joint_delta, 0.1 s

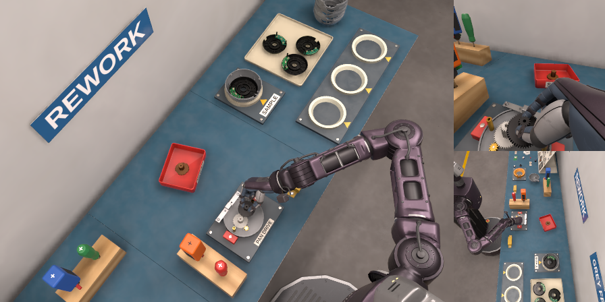R joints 80 62 -94 123 56 -34 82, 465 -78 93, -8 61 -79, 99 12 -1, 4, tips 13 26 104, 13 48 105, 6 38 54, -9 36 48, -18 34 44. Torso joints 591. Base. Camera 254 180 1177, 31 -29 -91, -76 -65 -4

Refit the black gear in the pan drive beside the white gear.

R495498499496495504500496t501508498i501493497m500500500r500500500l501500500 B500500500
